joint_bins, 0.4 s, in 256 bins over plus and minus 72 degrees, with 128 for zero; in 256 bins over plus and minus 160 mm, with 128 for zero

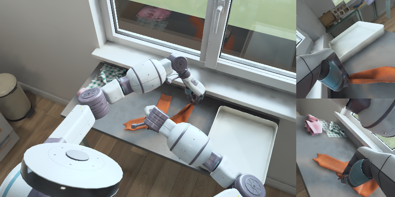R joints 92 34 -69 121 42 -80 49, 652 38 74, 0 0 -100, 88 48 0, 0, tips 22 48 154, 25 67 156, 9 54 82. L joints 105 10 -68 55 97 -73 -57, 875 -108 73, 0 -1 -100, 6 100 -1, 0, tips 19 -45 153, 25 -65 155, 9 -56 79. Torso joints 370. Base. Camera -31 -322 1315, 53 29 -80, 42 -91 -4

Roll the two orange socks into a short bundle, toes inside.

130 115 124 121 127 128 126 1 128 128 128 128 128 128 128 129 126 125 143 130 139 128 129 132 1 128 128 128 128 128 128 128 128 128 128 128 128 128
